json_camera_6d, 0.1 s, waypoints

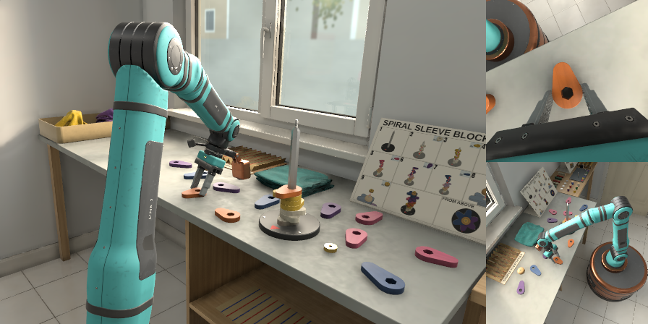R -147 89 1265, -39 92 2, -55 -25 80, 55. Base. Camera 467, 3 -96 -28
{"arm": {"position": [-0.147, 0.089, 1.265], "rotation": [-0.741, -0.294, -0.604, -0.549, -0.251, 0.797], "gripper": 0.055}, "base": [0.000, 0.000, 0.000]}

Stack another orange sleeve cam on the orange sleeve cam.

{"arm": {"position": [-0.125, 0.040, 1.229], "rotation": [-0.694, -0.264, -0.670, -0.625, -0.243, 0.742], "gripper": 0.049}, "base": [0.001, 0.000, -0.001]}
